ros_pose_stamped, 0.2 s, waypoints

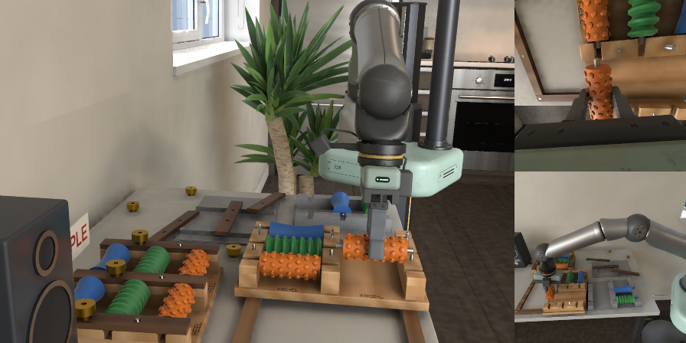R 682 343 92, 11 6 -99, -86 -49 -12, 38. Base. Camera 1411 676 409, -77 -58 -26, -61 80 2
pose: {position: {x: 0.6821, y: 0.3428, z: 0.0917}, orientation: {x: -0.863, y: 0.501, z: -0.030, w: 0.054}}
gripper: {position: 0.0378}
base: {forward: 0.0000, left: 0.0000, turn_left: 0.000}

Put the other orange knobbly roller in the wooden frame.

pose: {position: {x: 0.6822, y: 0.3424, z: 0.0869}, orientation: {x: -0.862, y: 0.503, z: -0.031, w: 0.055}}
gripper: {position: 0.0278}
base: {forward: 0.0000, left: 0.0001, turn_left: 0.000}
